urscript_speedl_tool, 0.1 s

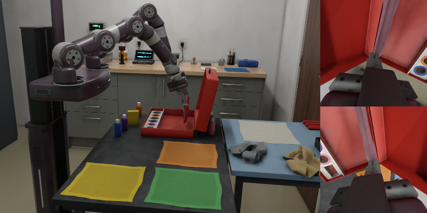R 127 413 1530, 35 94 -6, 93 -35 -12, 3. L 152 412 1709, 47 88 -6, -87 47 11, 3. Base. Camera 586, 0 28 96, 100 -1 0

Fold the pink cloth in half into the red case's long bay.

speedl(in_tool([0.011, 0.017, 0.031, 0.00, 0.00, 0.00]), a=5) # right
rq_move(255) # right
speedl(in_tool([-0.002, -0.012, 0.023, 0.00, 0.00, 0.00]), a=5) # left
rq_move(240) # left
set_base([0.000, 0.000, 0.00])
